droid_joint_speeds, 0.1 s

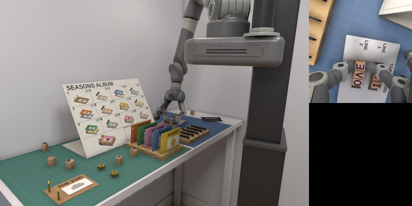R joints 58 61 14 117 -30 13 -32, 361 -240 843, 1 18 -98, 100 9 3, 22, tips 0 -24 175, 30 95 176, 0 21 178, -30 98 175. Torso joints 956. Base. Camera -97 837 1176, 46 -87 -20, -88 -47 1

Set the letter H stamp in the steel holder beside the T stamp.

[0.02, -0.06, 0.02, 0.05, 0.00, 0.02, -0.01, 0.86, 0.000, 0.000, 0.000, 0.000, 0.000, 0.000, 0.000, 0.000, 0.000, 0.000, 0.000, 0.000, 0.000, 0.000, 0.000, 0.00]
